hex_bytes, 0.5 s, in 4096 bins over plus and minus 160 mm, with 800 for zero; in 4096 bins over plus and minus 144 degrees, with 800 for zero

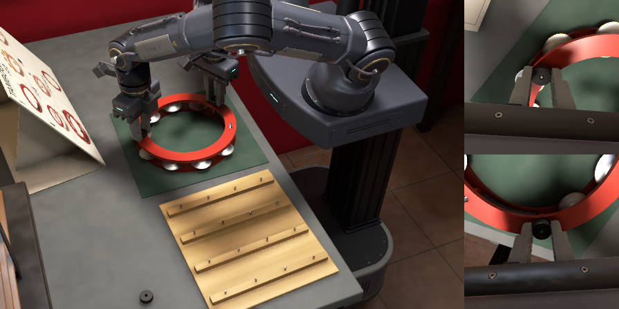R -37 908 1117, 0 100 -1, -77 1 64, 22. L -201 909 996, 0 100 0, 52 0 86, 22. Camera 1766, 0 70 71, 100 0 0

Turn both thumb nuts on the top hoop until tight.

80A7F7802800803B1EFEF8038058017FF800B25FFF
